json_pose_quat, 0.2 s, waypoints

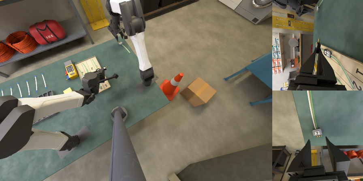R 498 -393 51, 24 0 -97, -4 100 -1, 49. L 300 -104 92, 81 -47 -34, -29 18 -94, 8. Camera -118 -37 619, 27 -24 -93, -66 -75 0
{"right": {"position": [0.498, -0.393, 0.051], "rotation": [0.123, -0.018, 0.992, 0.000], "gripper": 0.049}, "left": {"position": [0.300, -0.104, 0.092], "rotation": [0.289, -0.407, 0.712, -0.494], "gripper": 0.008}}

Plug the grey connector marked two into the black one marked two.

{"right": {"position": [0.498, -0.393, 0.045], "rotation": [0.124, -0.018, 0.992, 0.001]}, "left": {"gripper": 0.000}}
